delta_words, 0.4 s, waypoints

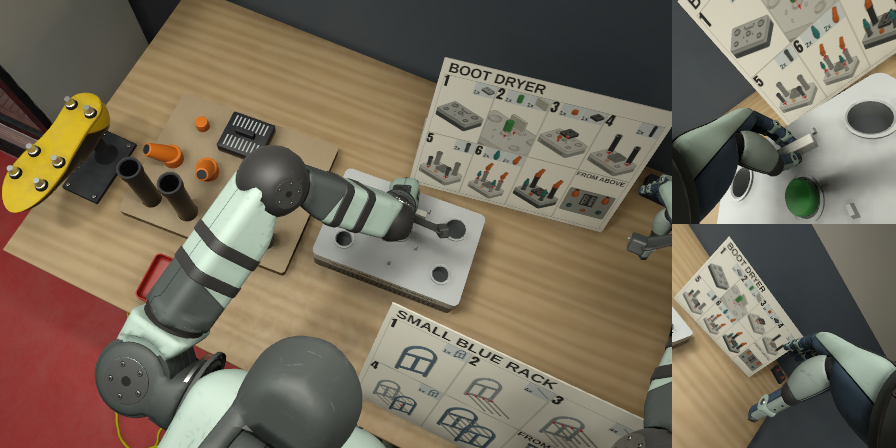R 452 750 286, 0 100 0, 24 0 97, 81, tips 13 -10 103, 18 89 104, 3 90 105, -11 90 102. L 159 1039 422, 18 98 -5, -15 -2 -99, 7, tips 12 -26 104, 20 -44 105, 6 -48 105, -8 -36 47. Base. Camera 1124, 1 94 35, 100 -1 0

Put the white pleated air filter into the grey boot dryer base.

R right 1 away 1 tipaway 0 L right 1 down 13 near 2 tipnear 1 close 3t500499500i500499500m500499500r500500500 B500500500
